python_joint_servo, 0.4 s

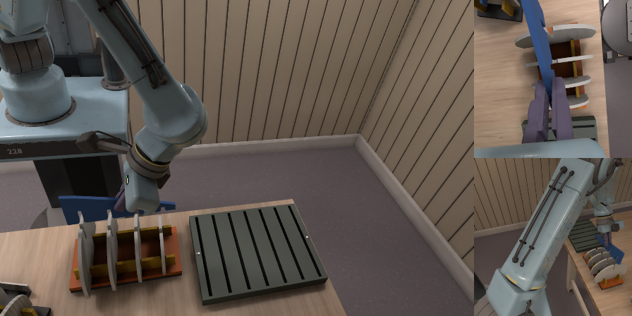R joints -28 39 14 100 -59 78 -53, 486 218 183, 4 -51 -86, -100 -6 -1, 5. Torso joints 521. Camera 895 280 641, -71 24 -66, 23 97 10
arm.servo_j([-0.481, 0.686, 0.241, 1.750, -1.030, 1.368, -0.921])
arm.gripper.move(0.005)
torso.move(0.521)

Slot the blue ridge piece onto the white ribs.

arm.servo_j([-0.471, 0.696, 0.235, 1.755, -1.015, 1.362, -0.891])
arm.gripper.move(0.000)
